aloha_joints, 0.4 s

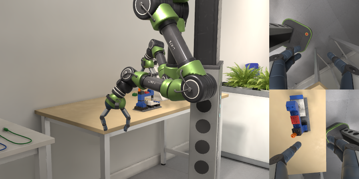R joints 59 -3 131 21 -94 154, 302 -514 984, -2 1 -100, -91 42 2, 70, tips 0 -44 145, 12 43 147, -12 43 146. L joints -27 -43 140 -30 -70 -129, 253 191 882, 0 0 -100, 94 35 0, 70, tips 0 44 146, 12 -43 147, -12 -43 147. Torso joints 661. Base. Camera -267 1553 1310, 30 -94 -17, -95 -30 0
[-0.472, -0.742, 2.435, -0.528, -1.225, -2.253, 0.56, 0.000, 0.044, 0.146, 0.012, -0.043, 0.147, -0.012, -0.043, 0.147, 1.025, -0.052, 2.290, 0.361, -1.643, 2.688, 0.55, 0.000, -0.044, 0.145, 0.012, 0.043, 0.147, -0.012, 0.043, 0.146, 0.661, 0.000, 0.000, 0.000]

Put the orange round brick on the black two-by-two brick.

[-0.473, -0.741, 2.435, -0.529, -1.225, -2.253, 0.56, 0.000, 0.044, 0.146, 0.012, -0.043, 0.147, -0.012, -0.043, 0.147, 1.210, -0.285, 2.461, 0.468, -1.628, 2.534, 0.55, 0.000, -0.044, 0.145, 0.012, 0.044, 0.147, -0.012, 0.042, 0.146, 0.661, 0.000, 0.000, 0.000]
